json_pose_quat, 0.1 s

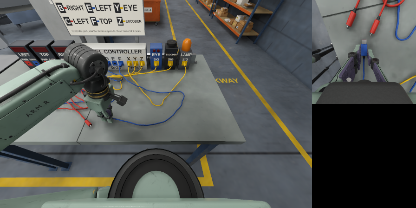R 479 194 36, 2 13 -99, 98 -18 0, 16. Base. Head 0 52. Camera 232 0 428, 62 0 -78, 0 -100 0
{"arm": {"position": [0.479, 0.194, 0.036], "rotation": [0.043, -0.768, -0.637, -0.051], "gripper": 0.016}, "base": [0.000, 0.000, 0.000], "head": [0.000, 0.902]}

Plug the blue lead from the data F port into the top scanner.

{"arm": {"position": [0.496, 0.191, 0.081], "rotation": [0.041, -0.795, -0.603, -0.053], "gripper": 0.000}}
